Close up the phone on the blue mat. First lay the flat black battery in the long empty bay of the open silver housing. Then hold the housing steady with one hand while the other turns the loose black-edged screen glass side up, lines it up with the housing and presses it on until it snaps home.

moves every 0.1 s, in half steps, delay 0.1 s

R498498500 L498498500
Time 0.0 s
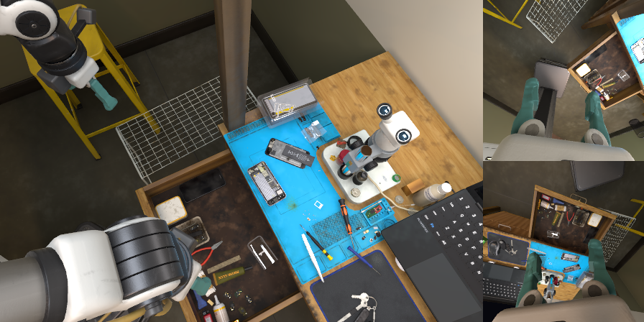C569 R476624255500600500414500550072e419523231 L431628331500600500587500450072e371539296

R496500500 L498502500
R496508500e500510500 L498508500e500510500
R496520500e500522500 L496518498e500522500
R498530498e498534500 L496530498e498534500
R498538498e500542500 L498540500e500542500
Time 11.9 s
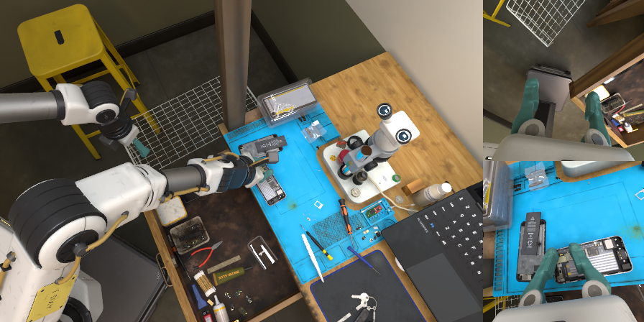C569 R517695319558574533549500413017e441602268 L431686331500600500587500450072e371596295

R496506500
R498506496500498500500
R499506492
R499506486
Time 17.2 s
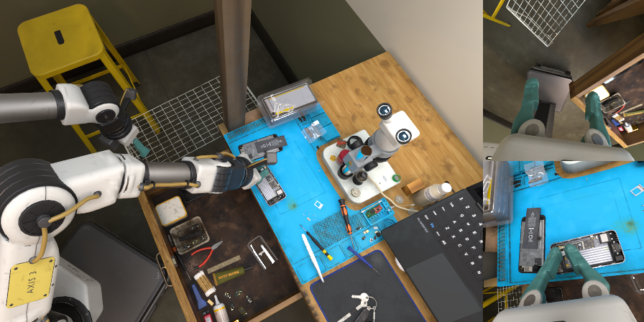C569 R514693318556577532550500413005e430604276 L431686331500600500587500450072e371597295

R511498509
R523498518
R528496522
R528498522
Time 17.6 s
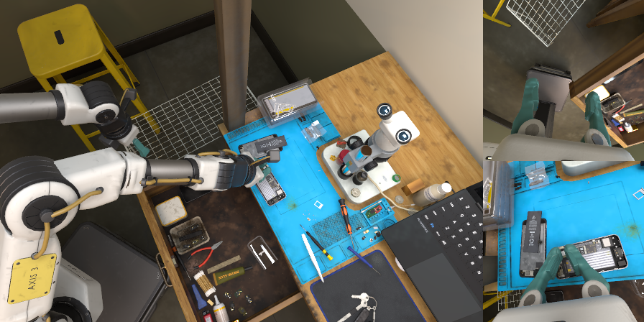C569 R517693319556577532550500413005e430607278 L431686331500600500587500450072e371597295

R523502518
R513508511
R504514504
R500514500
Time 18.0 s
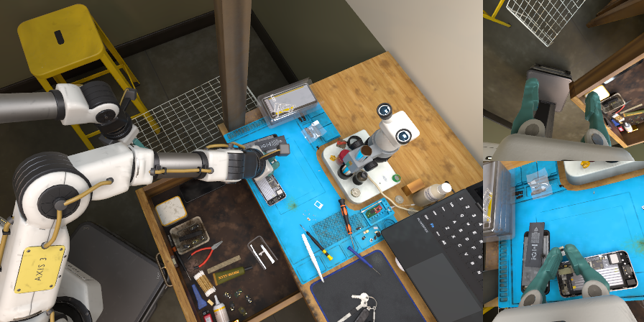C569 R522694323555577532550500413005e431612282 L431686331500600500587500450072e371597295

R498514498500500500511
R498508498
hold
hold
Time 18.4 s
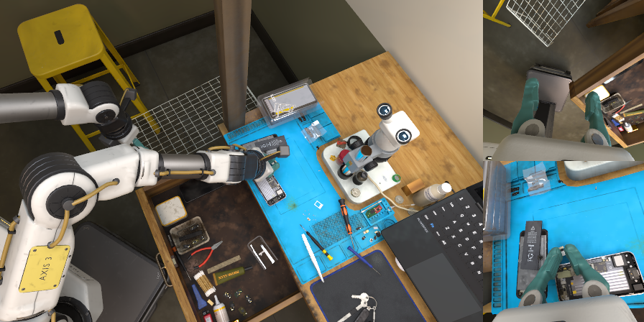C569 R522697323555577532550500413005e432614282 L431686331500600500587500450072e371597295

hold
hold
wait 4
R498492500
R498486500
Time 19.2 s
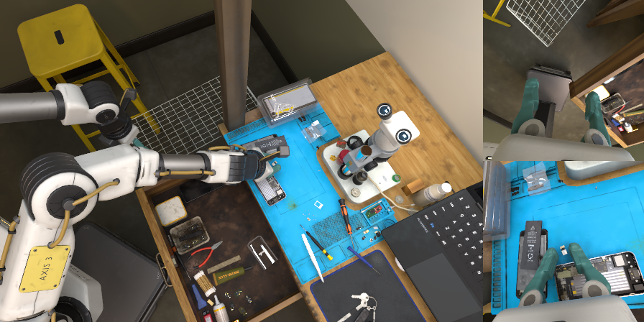C569 R522697323555577532550500413017e432613282 L431686331500600500587500450072e371597295

R500476504500502498500
R501470508500506496522
R508470525502514494500
R513476543505520492500
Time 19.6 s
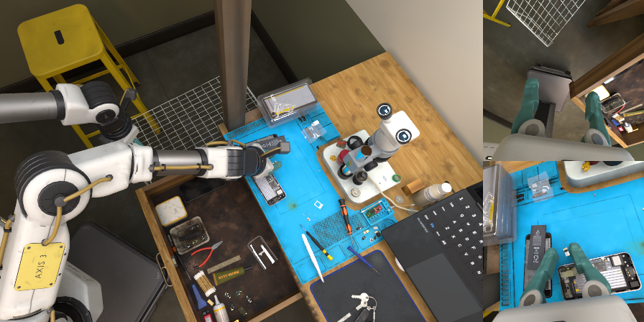C569 R522693324557576531547500412017e430614283 L431686331500600500587500450072e371597295

R518484557505528490500
R519488564505530488500
R514492553503524488500
R507496537503516492500
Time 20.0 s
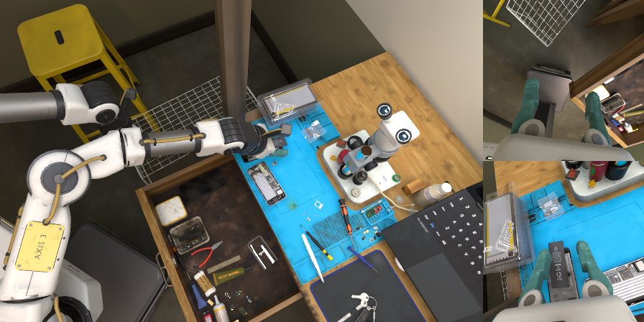C569 R526690335566572522531500405039e423628292 L431686331500600500587500450072e371597295

R503498516502510494500
hold
hold
hold
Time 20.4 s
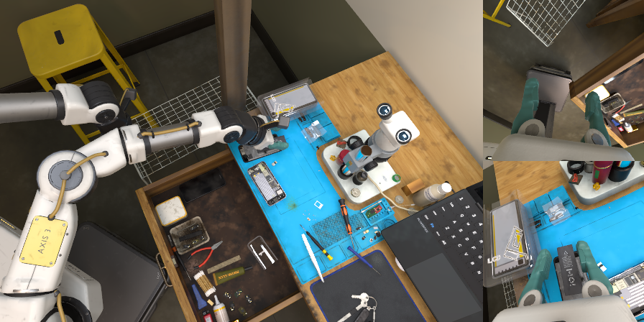C569 R527690339570569518526500403039e422637294 L431686331500600500587500450072e371596295

hold
hold
hold
R500496498
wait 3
R502504500
R506514502500498500500
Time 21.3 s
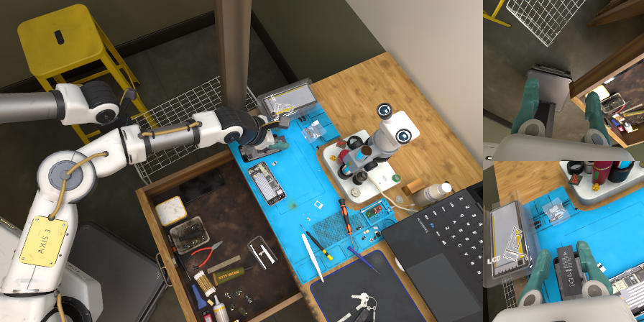C569 R527690339570569519526500403039e423637294 L431686331500600500587500450072e371596295

R512524505
R514528505
R510526503
R502520500500498500487
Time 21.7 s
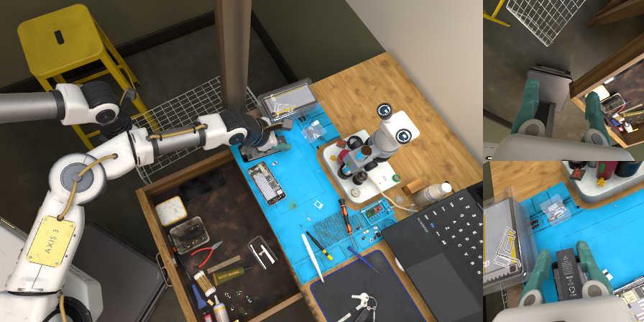C569 R530695340569570519526500404039e426640294 L431686331500600500587500450072e371596295

R498510500
R498506500
hold
hold
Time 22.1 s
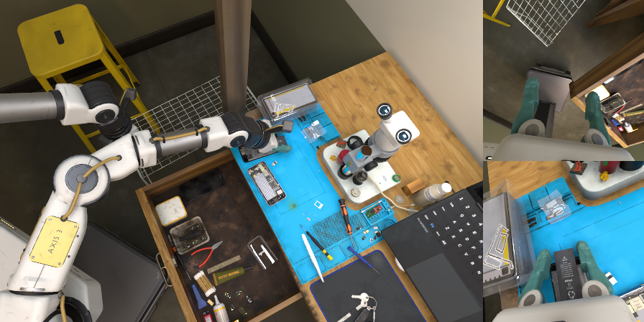C569 R530697340569569520527500404038e427642294 L431686331500600500587500450072e371596295

hold
R498500498500502500495
hold
hold
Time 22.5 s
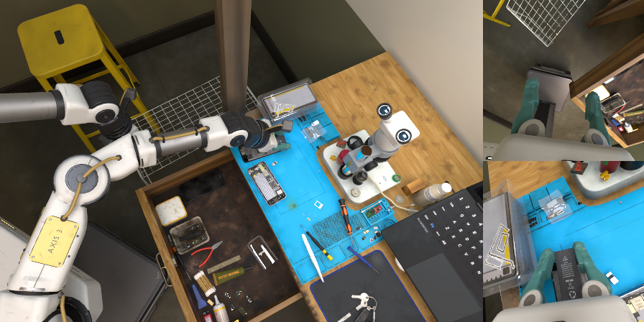C569 R530697340569569519527500404029e427642294 L431686331500600500587500450072e371597295

hold
R498496498
R498488496
R498476496498498502500
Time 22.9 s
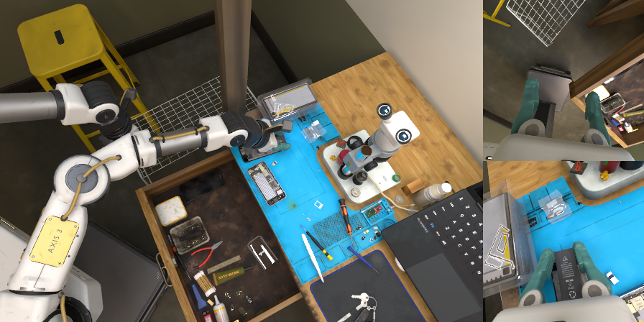C569 R530697340569569519526500404029e427642294 L431686331500600500587500450072e371597295

R496464496498494504500
R489458489495484514500
R481460481490472523500
R474464472488458531500
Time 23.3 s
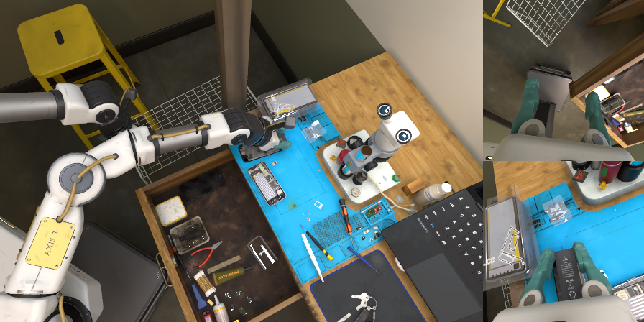C569 R529691339564574522533499406029e427637293 L431686331500600500587500450072e371596295

R470468466485446535500
R466472467490436531500
R468476468494432528500
R468484470499430520500
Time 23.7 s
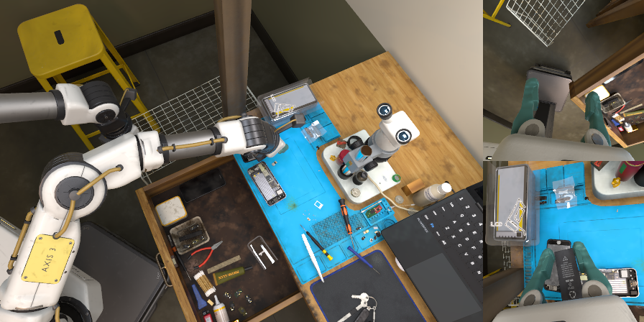C569 R523686333538586534564502423029e433621286 L431686331500600500587500450072e371596295

R470488468501426516500
R470492470505424510500
R470496468510424507500
R470502468516426503500
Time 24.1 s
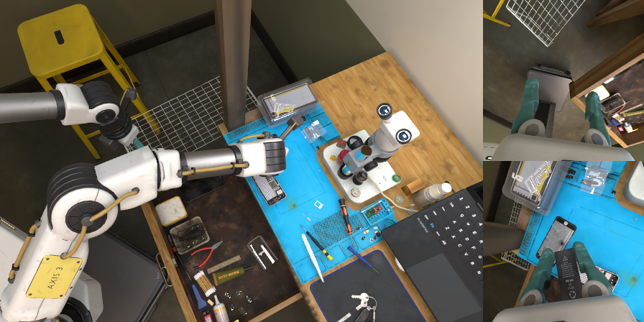C569 R518684328510588546592509462029e441614278 L431686331500600500587500450072e371597295

R470506470520426501500
R472510470524430500500
R472514472528432498500
R472516470534436496500
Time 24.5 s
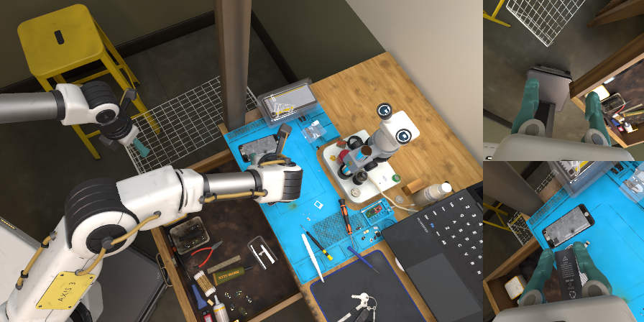C569 R513686322485581557599511510029e449613272 L431686331500600500587500450072e371597295

R474518472536440495500
R480514478530454496500
R485510485522468498500
R493504491510484499500
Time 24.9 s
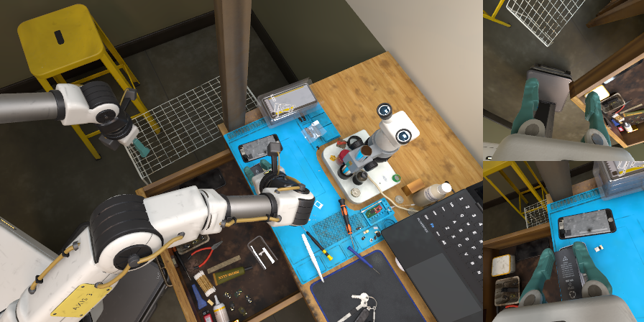C569 R509689317466569564589502546029e457617267 L431686331500600500587500450072e371596295

hold
hold
R498506500
R498514500
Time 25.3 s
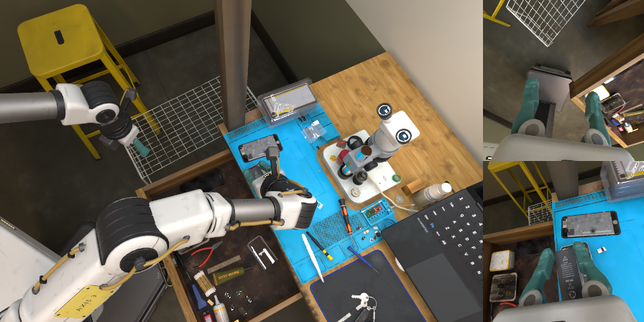C569 R508690317463567564587500550029e459619266 L431686331500600500587500450072e371596295

R496522500498500498500
R496522498
R496518500498500498500
R500512500498500498510
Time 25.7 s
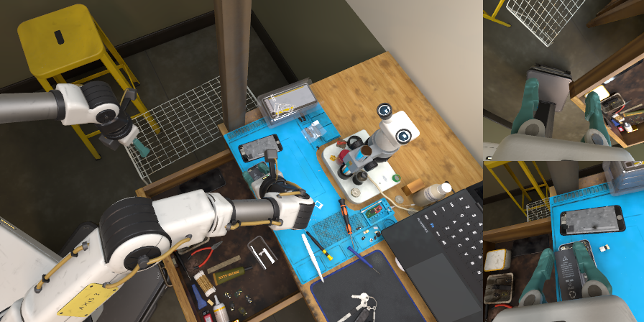C569 R508694317463568564587500550029e459621267 L431686331500600500587500450072e371597295

R500506500500500500509
R498502498500500500500
hold
hold
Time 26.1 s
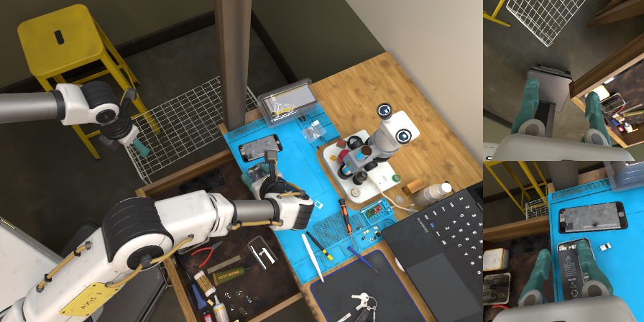C569 R508696317463568563587500550038e460622267 L431686331500600500587500450072e371596295

hold
R498496500
R498488500
R498480498
R503476490
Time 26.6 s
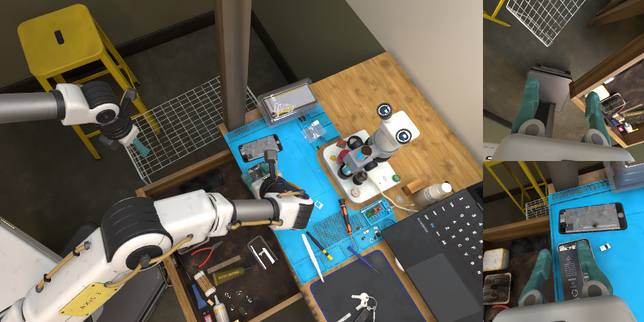C569 R508695317463568563587500550038e460622267 L431686331500600500587500450072e371597295

R512478479498500498500
R521484465496500498500
R523492458496500498500
R521496461
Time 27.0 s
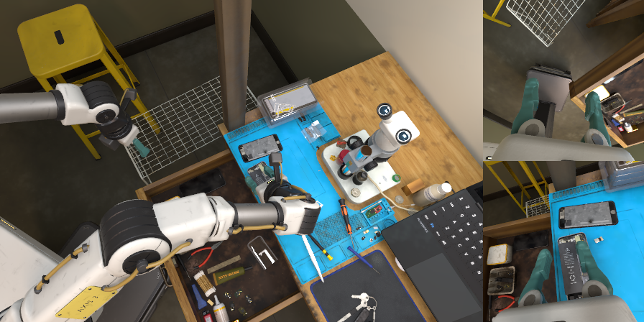C569 R511691312464570562587500550038e460620266 L431686331500600500587500450072e371597295

R516496469498500498500
R507496482
hold
hold
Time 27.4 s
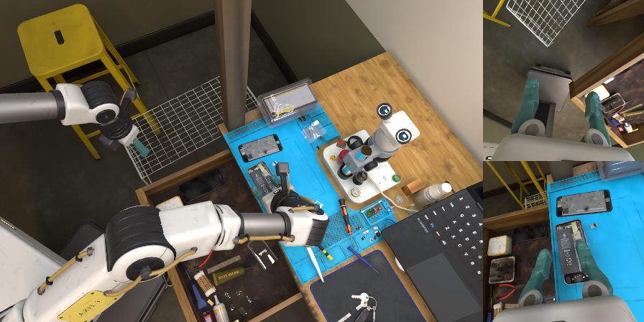C569 R514691307465570562587500550038e462620264 L431686331500600500587500450072e371597295

R498498500
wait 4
R498498502
hold
hold
hold
R498500498
R498502498500500500470
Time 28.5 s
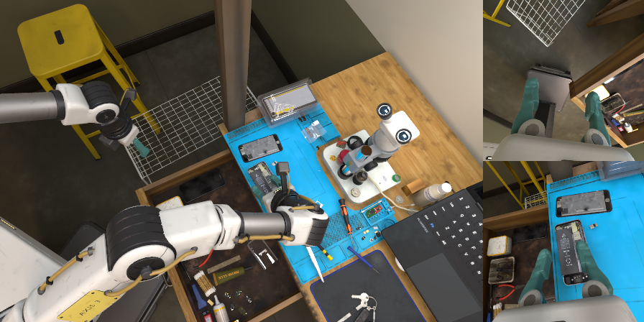C569 R514691307465571562587500550038e462621264 L431686331500600500587500450072e371597295

R498504500
R498506500
R498508500
R500510498
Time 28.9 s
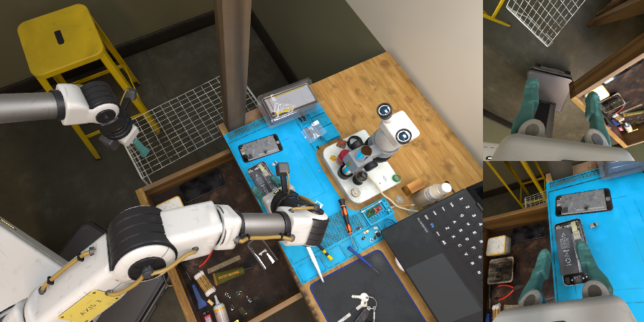C569 R514692307465570562587500550035e462621264 L431686331500600500587500450072e371596295

R500512498
R500512500
R500510502
R500506502
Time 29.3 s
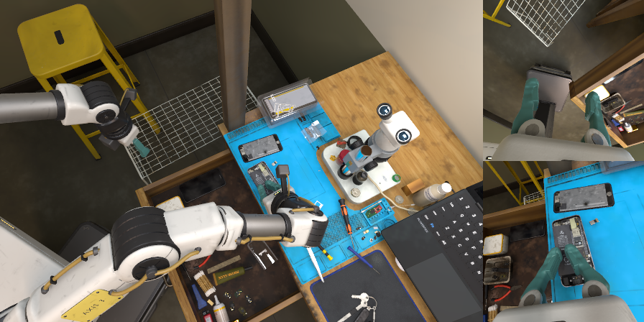C569 R515695307465570562587500550006e463623264 L431686331500600500587500450072e371596295

R502506502
R504506502
R504508504
hold
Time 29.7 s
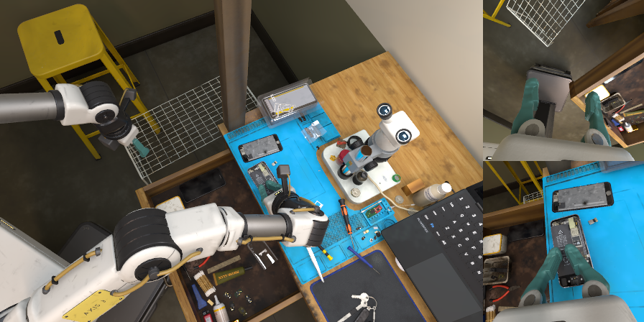C569 R515696307464570562587500550006e464625264 L431686331500600500587500450072e371597296

hold
R498500500500500500497
hold
hold
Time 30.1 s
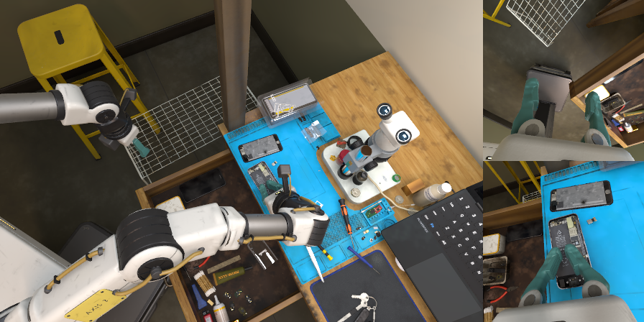C569 R516697308464570561587500550005e464625264 L431686331500600500587500450072e371597296

hold
R498500500500500498504
R498500500500500498497
hold
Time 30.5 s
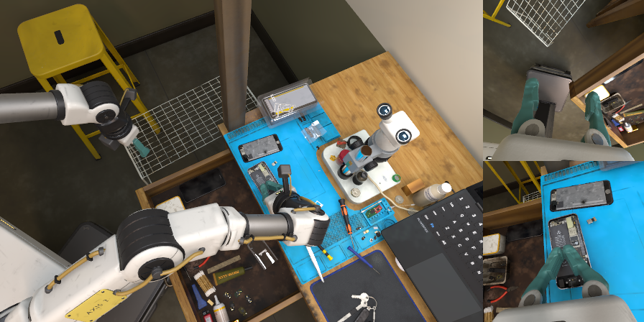C569 R516697308464570561587500550000e464626264 L431686331500600500587500450072e371597296

hold
hold
hold
hold
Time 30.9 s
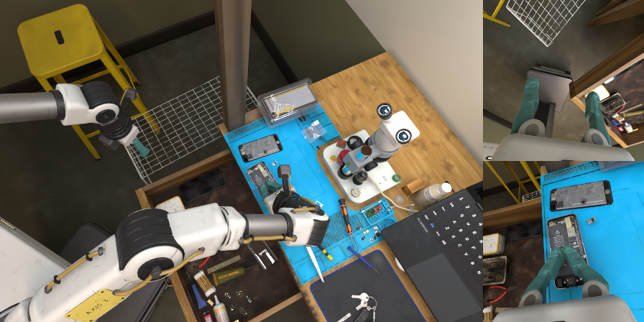C569 R516697308465571561587500550000e464625264 L431686331500600500587500450072e371597296

R498492500500500500509
R498484502
R498470504500504500500
R498462506502512498500
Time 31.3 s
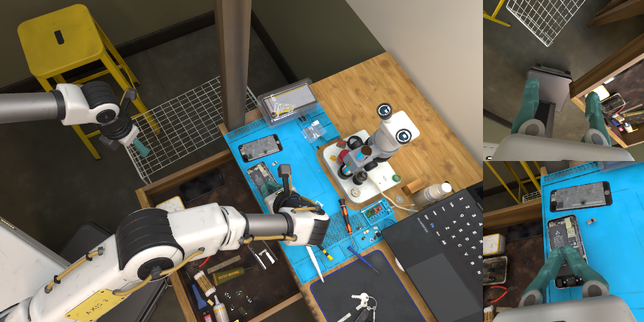C569 R516696308465570561587500550000e464625264 L431686331500600500587500450072e371597296

R501462516504530498500
R506468527508546499500
R509476537508560499500
R513482543508568497500e458446505
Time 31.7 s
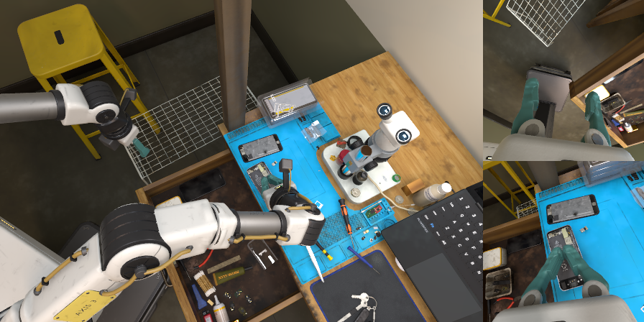C569 R517690311476569568594498534000e459617264 L431686331500600500587500450072e371596295

R515486547504572496500
R517488545502574496500
R517492545500574498500
R515496545498572498500
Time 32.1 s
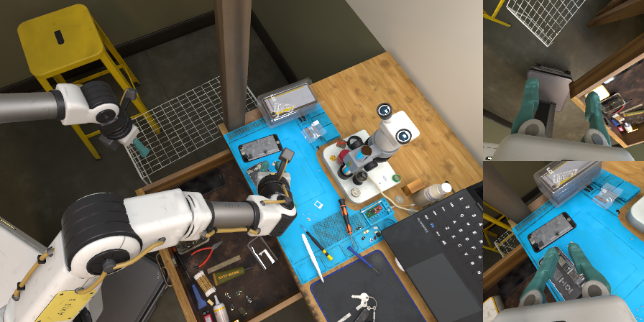C569 R520687320511566574599496489015e451608266 L431686331500600500587500450072e371596296

R515498547498570498500
R513500545498568498500
R511502537498558500500
R508504529498546502500
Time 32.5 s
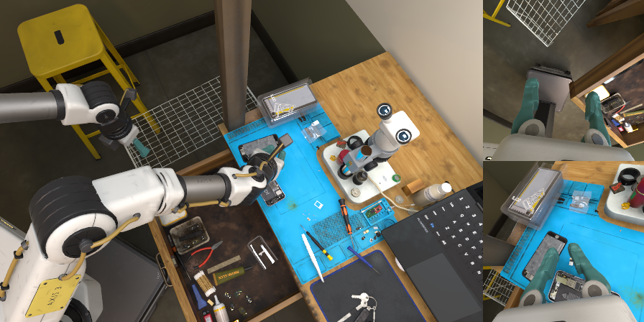C569 R523687328543567560583496445015e442606271 L431686331500600500587500450072e372596296

R506504525500540502500
R506506525500538502500
R508508525502542502500
R508508527502544502500
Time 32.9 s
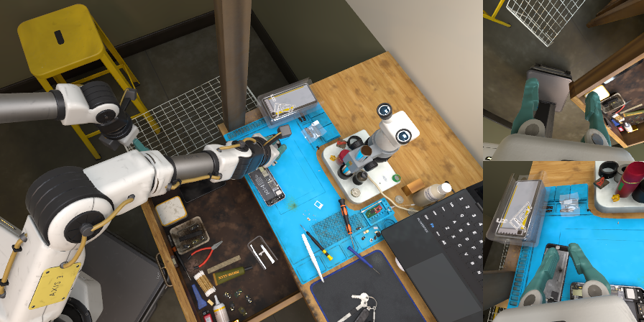C569 R525689333557568545564497423015e439609276 L431686331500600500587500450072e371596295

R504502526502544502500
R502500522502538502500
R499502516502528502500
R499502508502514500500
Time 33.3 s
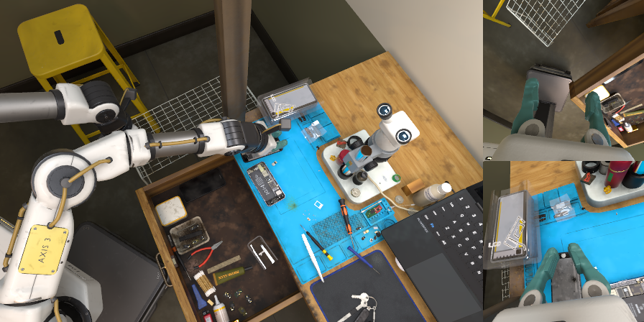C569 R527690338566570529541499409015e425628291 L431686331500600500587500450072e372596295

hold
hold
R500508500500502500500
R504518502500504500500
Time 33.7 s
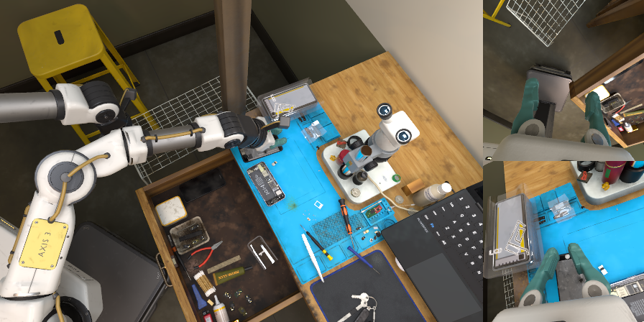C569 R527691340567569525535500406015e424632293 L431686331500600500587500450072e371596295

R506524502
R506524500500504500500
R502520500
R500520498
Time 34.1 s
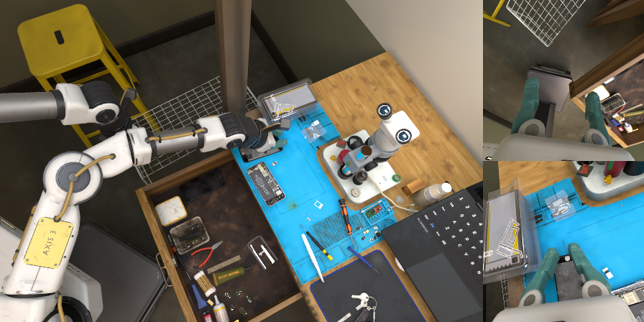C569 R528695340568570524533500406015e425637293 L431686331500600500587500450072e371596295

R498516500
R496514498
R490516495
R482516493
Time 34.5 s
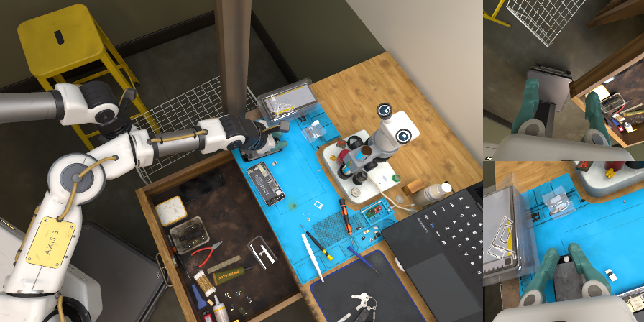C569 R528697340569569524532500405015e426639294 L431686331500600500587500450072e372596296

R475514490
R473514490
R475514490
R478514492
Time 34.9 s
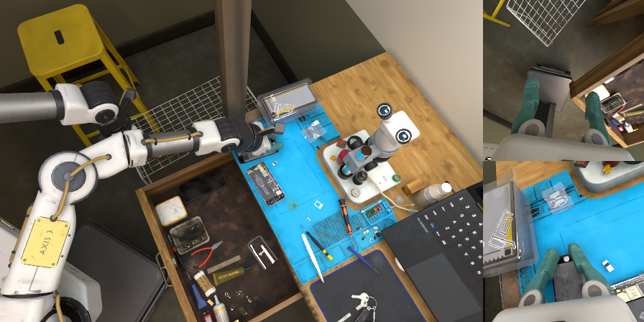C569 R525697339569568524532500405015e423636294 L431686331500600500587500450072e372596296

R484514495
hold
hold
R490512495
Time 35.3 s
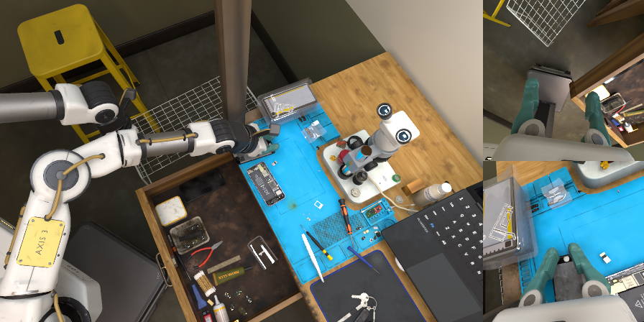C569 R523697338569568524532500405015e420635294 L431686331500600500587500450072e372596296

R486508495
R478504492
R473502490
R467502488
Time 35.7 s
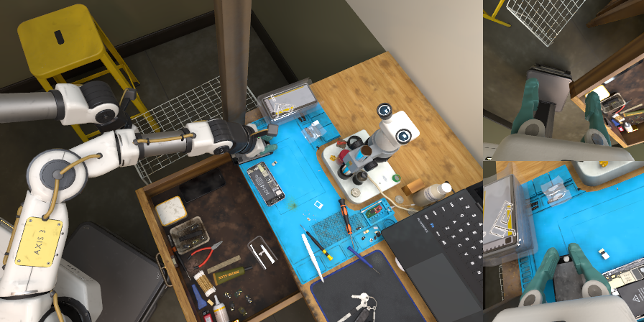C569 R521697338569569524532500405015e419634294 L431686331500600500587500450072e372596296

R465502487
R473494490
R482484493
R492466495502500504500
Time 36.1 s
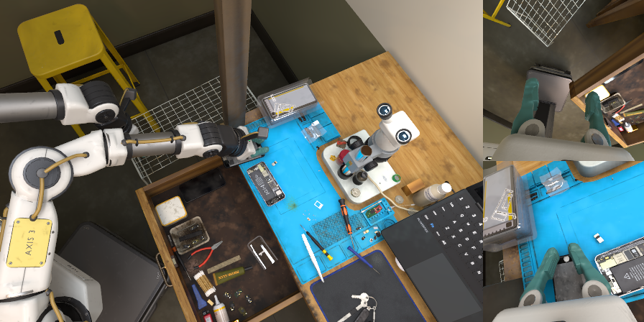C569 R515697336568569523532500405015e414630293 L431686331500600500587500450072e372596296

R496454494507502513540
R497450492518506529540
R495454490527510548540
R493454487534510561540
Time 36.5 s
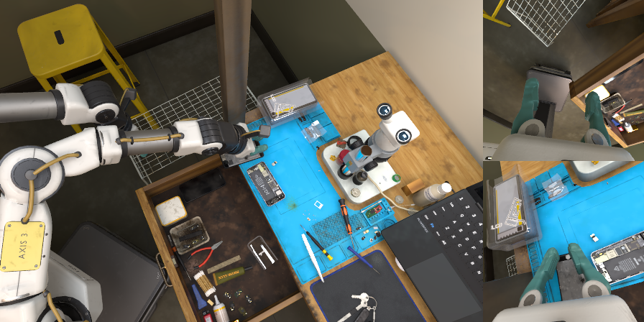C569 R514690335562574526530508405015e415623291 L431686331500600500587500450072e371596295

R493452485537506567540
R491450485537500567525
R491450483537494567500
R491450483535488565500 L506500498502502498500
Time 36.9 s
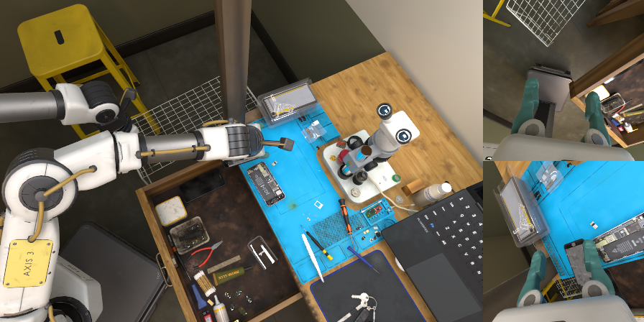C569 R513681333530585542516539409065e428612283 L431686331500600500587500450072e371596296

R491448479536482563500 L518500497504506496500
R491450479536474559500 L542502497507516490500
R490452477538468557500 L564504497511524487500
R492458477542462553500 L583506494513528483500
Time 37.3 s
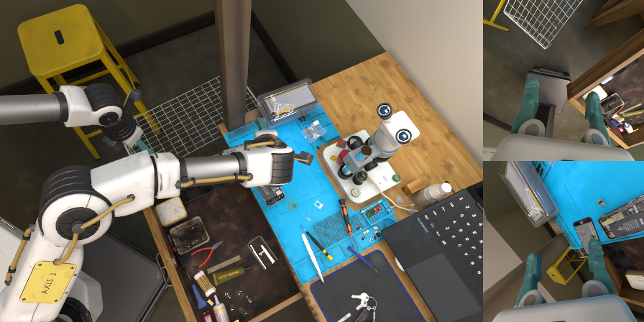C569 R512672329490577562504563422072e444611275 L435686331503600502584499446072e373597295

R492460477545458547500 L591506493515530481500
R492466475549454540500 L593506495515532481500
R492470475552454530500 L591506493516532479500
R494478477547462519500 L591506493516532479500
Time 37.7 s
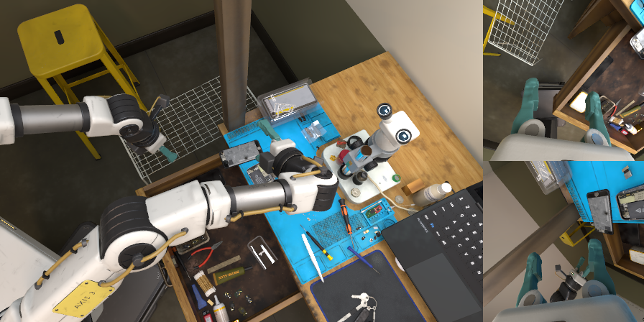C569 R511665325452549572499582443072e461622266 L452687330515598510572496430072e379603296

R493484483537472511500 L591504493516532479500
R493490489522484506500 L593504493516532479500
L593504493516532479500
R496498498 L591504493516532479500
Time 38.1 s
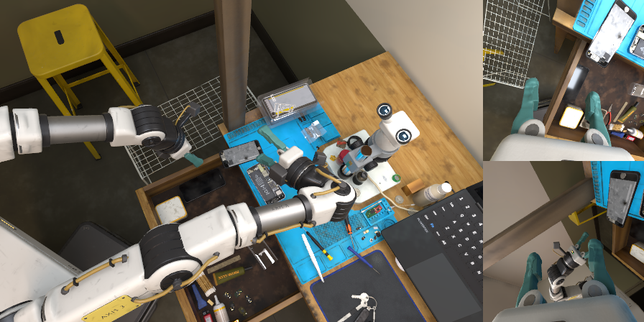C569 R510661322434527570500594465072e470637260 L470689329529594514555496416072e386611296

L587504492515530481500
L573502493513526483500
L552502496509518487500
L526498498505510492500
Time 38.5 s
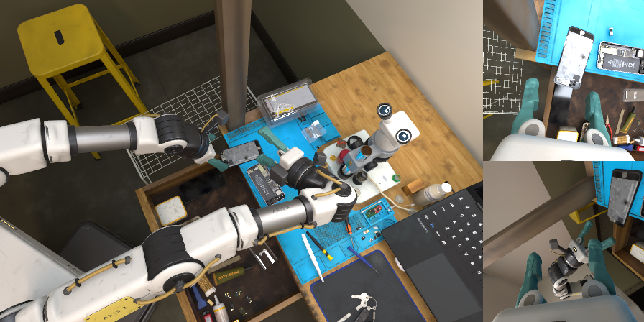C569 R510661322433526570500594466072e470638259 L487690327543589516537499407072e392623296

hold
hold
hold
hold
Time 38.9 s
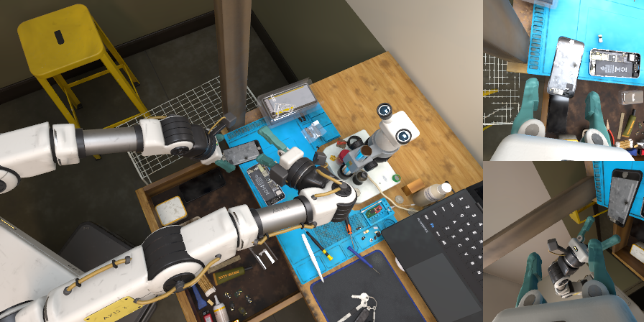C569 R510661322433526570500594466072e470638259 L491690327546587516533500405072e393626297

hold
R494498498 L496496498
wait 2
L496498500
hold
